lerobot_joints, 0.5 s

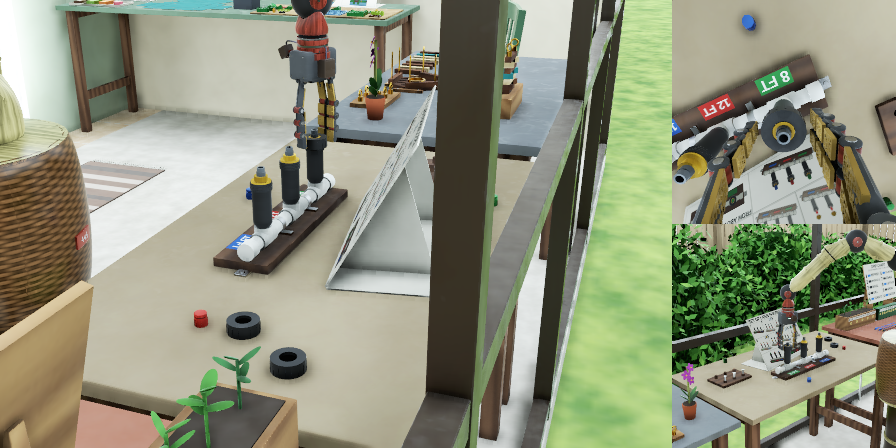R joints -26 27 30 77 0 46 63, 609 277 160, 0 0 -100, 60 80 0, 63. Torso joints 278. Base. Camera 797 -1336 633, -8 92 -38, 100 9 -1
{"j1.pos": -25.6, "j2.pos": 26.9, "j3.pos": 30.3, "j4.pos": 76.7, "j5.pos": -0.3, "j6.pos": 45.8, "j7.pos": 62.7, "grip.pos": 48, "t1.pos": 278.3, "forward.pos": 0.0, "left.pos": 0.0, "turn_left.pos": 0.0}

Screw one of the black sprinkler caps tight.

{"j1.pos": -25.5, "j2.pos": 26.9, "j3.pos": 30.3, "j4.pos": 76.8, "j5.pos": -0.2, "j6.pos": 45.8, "j7.pos": -3.8, "grip.pos": 48, "t1.pos": 278.3, "forward.pos": 0.0, "left.pos": 0.0, "turn_left.pos": 0.0}
